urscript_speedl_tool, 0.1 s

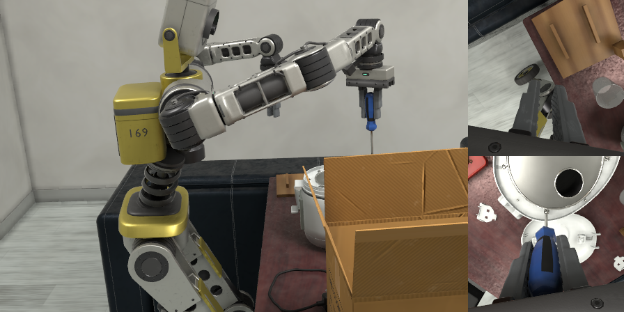R 316 492 1658, 2 100 -2, -82 3 58, 24. L 83 574 2013, -1 100 0, 72 0 -70, 15. Base. Camera 817, -2 33 94, 100 7 0

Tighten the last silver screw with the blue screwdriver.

speedl(in_tool([-0.009, 0.011, 0.000, -0.02, 0.07, 1.92]), a=5) # right
rq_move(255) # right
speedl(in_tool([0.000, 0.000, 0.000, 0.00, 0.00, 0.00]), a=5) # left
rq_move(221) # left
set_base([0.000, 0.000, 0.00])
